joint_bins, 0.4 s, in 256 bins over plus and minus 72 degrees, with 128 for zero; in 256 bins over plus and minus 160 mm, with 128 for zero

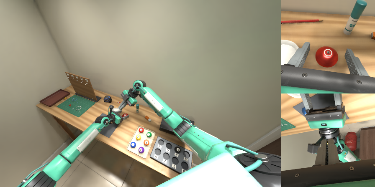R joints 41 18 -28 89 -109 92 104, 638 -65 983, 0 68 -74, -90 -32 -29, 3. L joints 40 14 -58 72 -115 27 -29, 697 -86 837, 46 -76 -46, -85 -52 0, 76. Torso joints 705. Camera 137 -30 1507, 73 -26 -63, -34 -94 0

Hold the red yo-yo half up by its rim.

128 128 128 128 128 128 128 0 128 126 127 125 130 127 125 175 128
